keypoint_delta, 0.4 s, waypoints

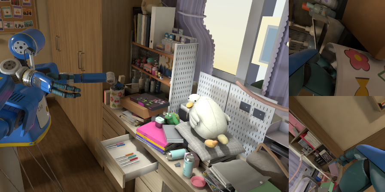R -234 310 798, 89 17 42, 40 12 -91, 96, tips 15 -12 123, 21 106 124, 4 106 125. L -192 778 1878, -25 89 37, -74 7 -67, 1, tips 16 -34 124, 16 -56 127, 6 -44 68. Base. Camera 1034, 2 39 92, 100 -6 0

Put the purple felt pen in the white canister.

R500500500499500499499500499 L500500500489501489511499509t499509500i498485500m500500503 B500500500
